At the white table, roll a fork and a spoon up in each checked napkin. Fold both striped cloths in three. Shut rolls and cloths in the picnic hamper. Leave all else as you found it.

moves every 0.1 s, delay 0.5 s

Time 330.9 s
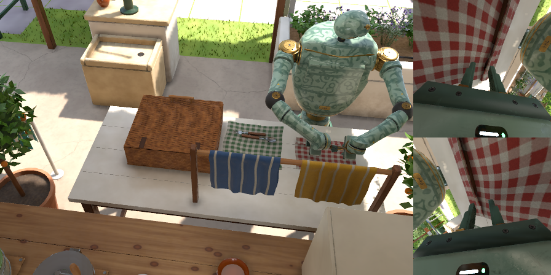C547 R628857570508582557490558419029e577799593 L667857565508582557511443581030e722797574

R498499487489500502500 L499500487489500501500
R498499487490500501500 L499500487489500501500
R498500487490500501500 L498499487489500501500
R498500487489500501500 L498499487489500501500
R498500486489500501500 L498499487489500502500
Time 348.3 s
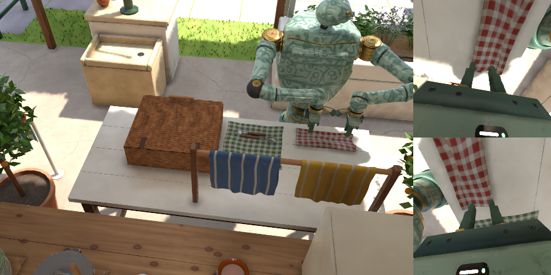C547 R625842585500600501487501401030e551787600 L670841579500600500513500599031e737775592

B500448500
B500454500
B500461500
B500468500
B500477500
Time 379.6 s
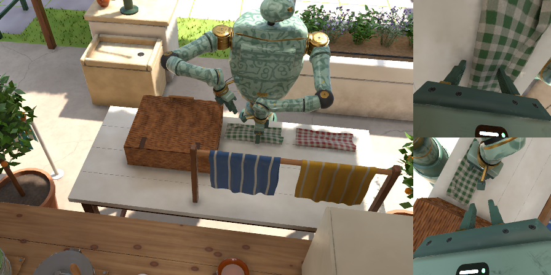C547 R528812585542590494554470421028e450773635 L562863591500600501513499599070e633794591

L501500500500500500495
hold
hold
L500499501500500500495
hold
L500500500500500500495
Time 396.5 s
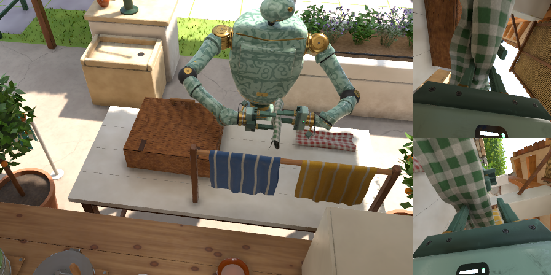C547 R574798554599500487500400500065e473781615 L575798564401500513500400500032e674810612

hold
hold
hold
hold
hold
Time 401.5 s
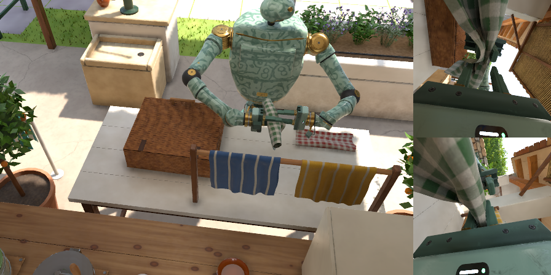C547 R579798553599500487500400500015e477781613 L575798564401500513500400500040e674810613

hold
hold
L500500500
hold
hold
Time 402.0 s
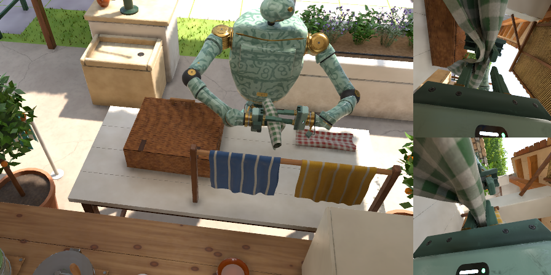C547 R579798553599500487500400500015e477781613 L575798564401500513500400500040e674810613

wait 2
L506499500
L512499499e503503505
L518499499e503506508
L522500499500501501500e504506509
L524500499e505505509
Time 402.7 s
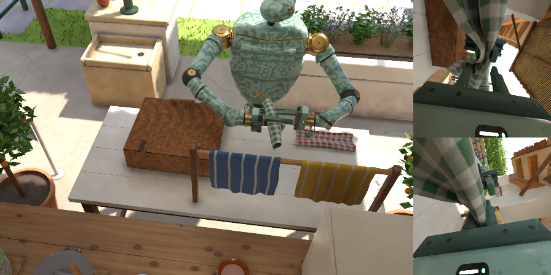C547 R579798553599500487500400500015e477781613 L575798564401500513500400500040e674810613

R500500500 L524500499499500500500e504505508
L521500500498500498500e504503506
L517501501496501496500e506498503
L515502502494501494500e508493501
L514501501493501493500
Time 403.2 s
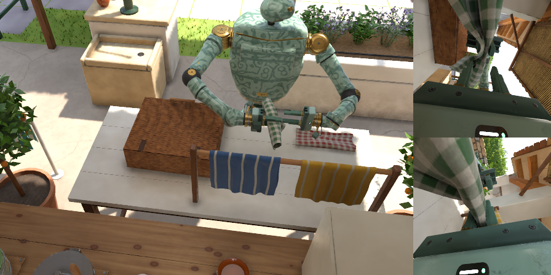C547 R579798553599500487500400500015e477781613 L582798563401500513500400500040e676812615

L513502502493501493500
L512504502494501493500
L511503502494501494500
L510503502493502494500
L509504502493502493500
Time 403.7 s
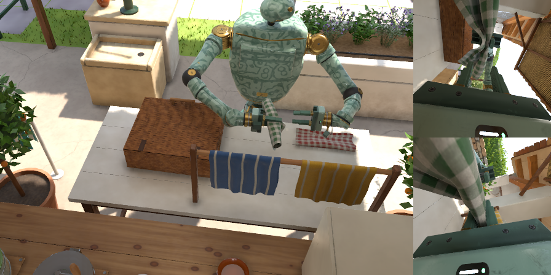C547 R579798553599500487500400500015e477781613 L594799563401508513493400507040e679812619

L508504502494501493500
L506504503494501493500
L504503503494501494500
L502502503495500496500
L501501502497500497500
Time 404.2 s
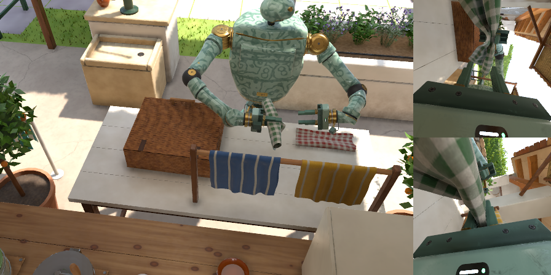C547 R579798553599500487500400500015e477781613 L600801564403521514482404520040e684807619

L500501501
hold
hold
L500499501
R500499501500500501500 L501499501500500500530
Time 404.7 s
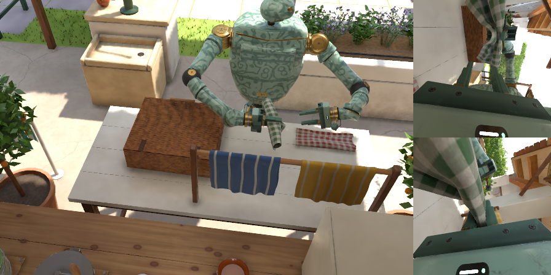C547 R579798553599500487500400500015e477781613 L603803565406533512472409530040e686804620

R500500502501500503500 L504501502498501498500
R499502503503501506500 L507504503496502496500
R499504505504501510500 L511506504495503493500
R498505506505501512500 L514508505494504491500
R498506507506501513500 L515509505493504491500
R498507507506501513500 L515509505493504491500
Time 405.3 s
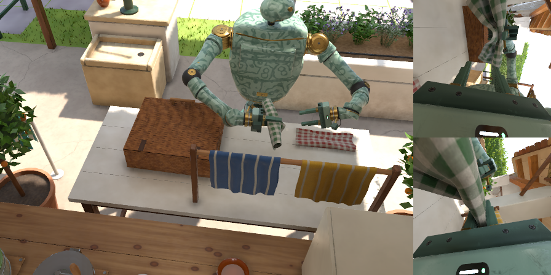C547 R579798553599501487501400500015e477781612 L603803565407534512471409530063e687804620

R498506507506501513500 L515509504492504491500
R498506507506501513500 L515509504492504491500
R497507507506501514500 L514509505493504491500
R497507507506501514500 L514509504493504490500
R497507507506501513500 L513508504493504490500
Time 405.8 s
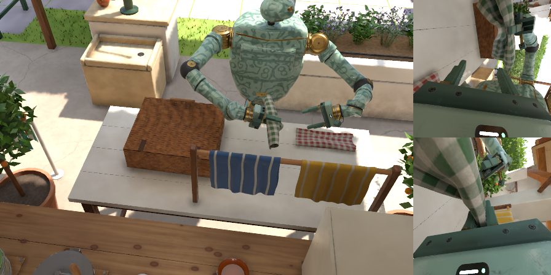C547 R578801555597522486521403490015e475770612 L610807567414548514461418542070e690801621

R497507507506502513500 L513509503493504491500
R496507507506502513500 L513509503493504491500
R497507507506503513500 L513509504493504491500
R497507507506505512500 L513509504494506493500
R496507506505507510500 L512509504495507494500
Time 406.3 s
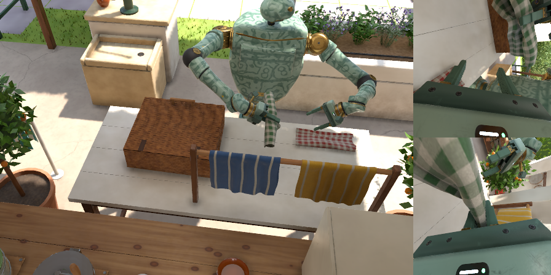C547 R577805559588546488543412479015e479752612 L618812569425565512451433556070e693797623

R496508506505509510500 L512509503495507494500
R496508506505509510500 L511509503495507494500
R496507506505509510500 L512509503495507494500
R496508506505509510500 L512509504496507493500
R496509507505509510500 L511509503496507493500
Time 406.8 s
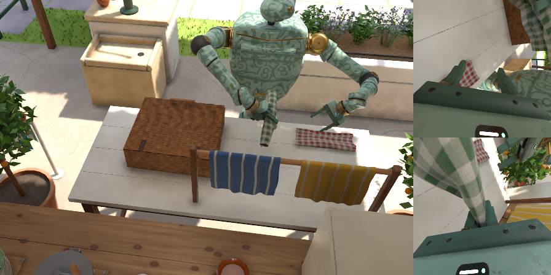C547 R575808562574566488560427466015e489736613 L625817571436576510449449569070e696794625

R495508506505509510500 L510509503495508494500
R496508506505509510500e523489506 L511509503495508494500
R496508507505509510500e517494503 L511509503495507494500
R495509507505509510500e515495503 L510510502495507494500
R495509507505509510500e516497502 L510509502495507494500
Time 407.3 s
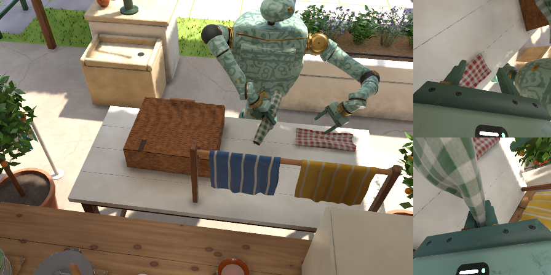C547 R572813565558579483564442449015e501725616 L632823572447584510453461579070e697793627

R496510508505510510500e517498502 L510510503495507494500
R496509508505510510500e517499502 L510509502495507494500
R495509508505509510500e518499502 L509509502495507494500
R495509508505509510500e518501501 L509509503495507494500
R496510509505509509500e517502500 L509508503495507494500
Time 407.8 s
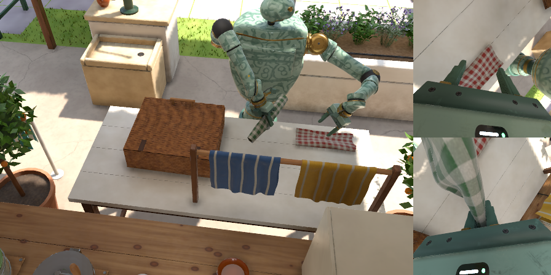C547 R570818568539590482563459434015e513719619 L638828573458591509462474589070e698793628

R496510511506509509500e515503500 L508508502496507494500
R496510511507510508500e513505499 L508508502497507494500
R496510512508510507500e510507497 L507509503498507495500
R496510512508510506500e506507496 L507508503498506495500
R497511513508510505500e506509495 L507507504499506495500
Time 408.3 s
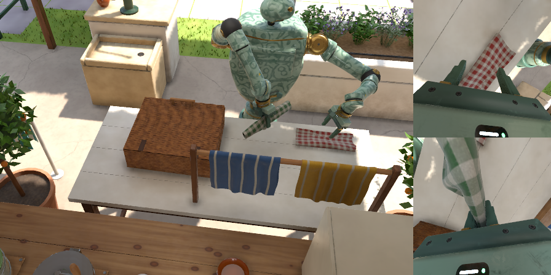C547 R568822572521597485557475421015e522719620 L642833574469595506471485594070e699794631

R497512514508510505500e506510494 L507508504499506495500
R497513515508510506500e507511494 L507508503498506495500
R497513515508510506500e505511494 L507508503498506495500
R497513515508511506500e504513493 L507508503499507496500
R498513516508511505500e503513493 L506507503499507496500
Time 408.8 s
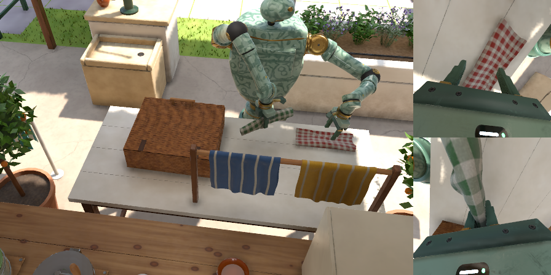C547 R566829578504600497541495409015e528722619 L647838576480598504484493598070e700794632

R498514516508510505500e503514493 L505507503498506495500
R499515516507510506500e502516492 L505507503498506495500
R499515517507510506500e501518491 L506508502499506495500
R500515517508510505500e502518492 L505508502499506495500
R500516516509510505500e500521491 L505508502498506496500
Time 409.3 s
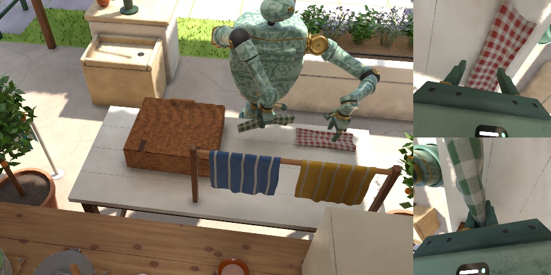C547 R564837586495599512522513403015e531728615 L651843577489599503496496600070e700795633

R501518517510508503500e497526489 L504508502499505497500
R502519517512506501500e492530488 L504507501500503499500
R503520518513505501500e487536488 L503508501500502500500
R503520519512504500500e485539488 L502507501500502500500
R503521522508503500500e486533492 L501506501
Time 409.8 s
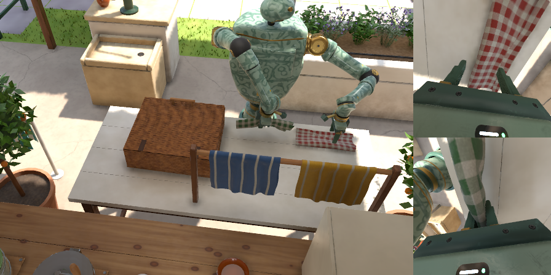C547 R564846595489595528500529404015e533737611 L654847578498600501507499600070e700797634

R503519522504501500500e488526495 L501504500
R502514519502500500500e491518497 L501503500
R501508512e494512498
R501503506501500499500e497506499 L500500500
hold
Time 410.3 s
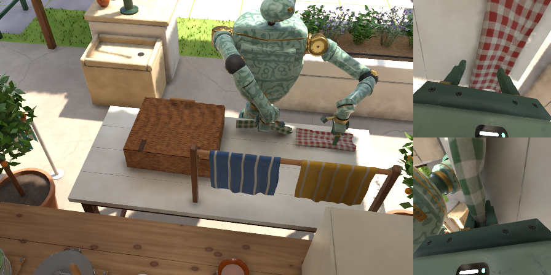C547 R565857605490586550489549413015e528755604 L656851579500600501513499599070e700799636

L500500501
hold
hold
hold
R500500500
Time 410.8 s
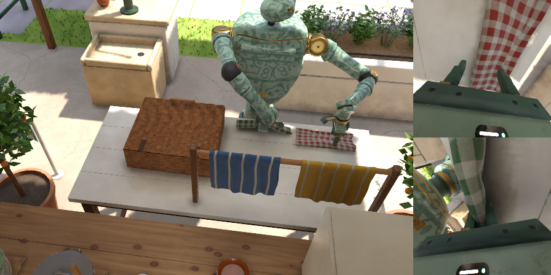C547 R566863612491585553489552415015e524764603 L656853579500600501513499599070e700799636

hold
R500500500
hold
R500499500
hold
R500499500500500500527
R500498500
R500497500499500500500e496502499
R499500495e494504499
R499499496e495503499
R499498498e495503499
Re495501500
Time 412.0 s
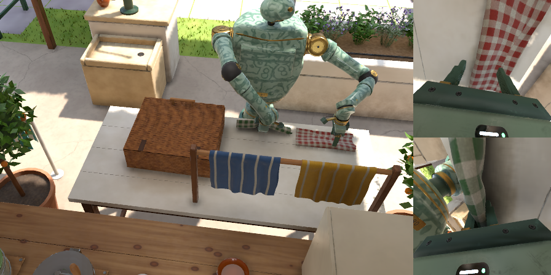C547 R566863612491584553489552415025e524764603 L656853579500600501513499599070e700799636

hold
R500500500500500501500
hold
hold
hold
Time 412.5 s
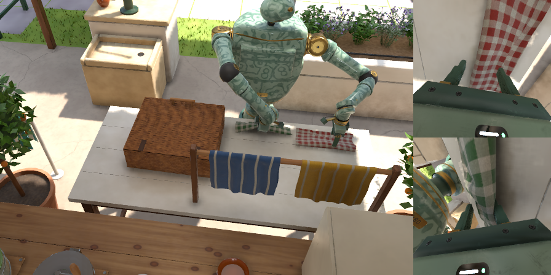C547 R566862611491585552489552415042e521765602 L656853579500600501513499599070e700799636

R499498497499500500500
R499497492498500500500e494500500
R498496487497501500500e491504499
R498495484496500500500e491504499
R498495483496500500500e494503499
